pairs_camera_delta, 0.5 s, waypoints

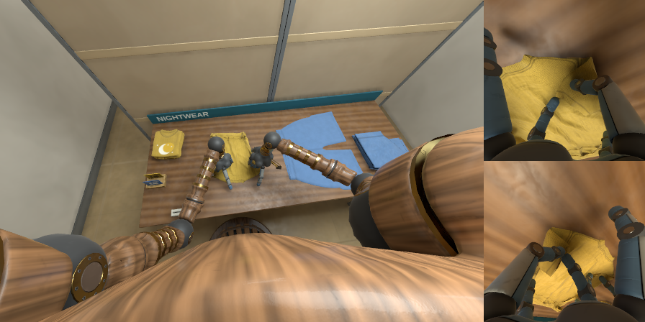R 86 35 1004, -20 47 86, -97 0 -23, 0, tips 0 -12 176, 115 0 177, -1 6 173, -116 0 177. L -127 48 1039, -1 45 89, -91 36 -19, 38, tips 0 29 179, 146 0 157, 0 -29 179, -146 0 157. Base. Camera 970, 0 -45 -89

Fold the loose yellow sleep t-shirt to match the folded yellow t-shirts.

R: position x=+0 y=+0 z=+0 rotation rx=+0.0 ry=+0.1 rz=+0.0 thumb thumb_x=+0 thumb_y=+21 thumb_z=-15 index index_x=+1 index_y=+0 index_z=+0 middle middle_x=+0 middle_y=-26 middle_z=-21 ring ring_x=+0 ring_y=+0 ring_z=+0 | L: position x=-3 y=+2 z=+0 rotation rx=+0.0 ry=+0.1 rz=+0.0 grip=-38 thumb thumb_x=+0 thumb_y=-25 thumb_z=-14 index index_x=-8 index_y=+0 index_z=+7 middle middle_x=+0 middle_y=+36 middle_z=-21 ring ring_x=+10 ring_y=+0 ring_z=+7 | base forward=+0 left=+0 turn_left=+0.0
